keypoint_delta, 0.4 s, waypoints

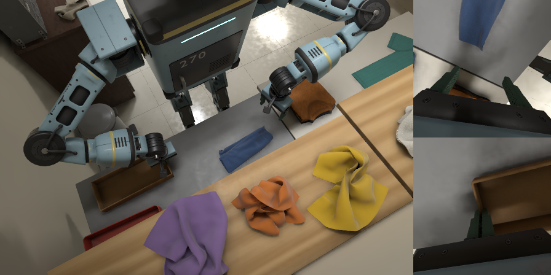R -228 1004 304, -3 100 4, -88 0 -47, 3. L 215 945 497, 0 100 0, -68 0 73, 90. Base. Camera 1045, -5 93 37, 100 6 0

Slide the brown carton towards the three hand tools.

R605500555505500502498500498 L500500500 B500500500
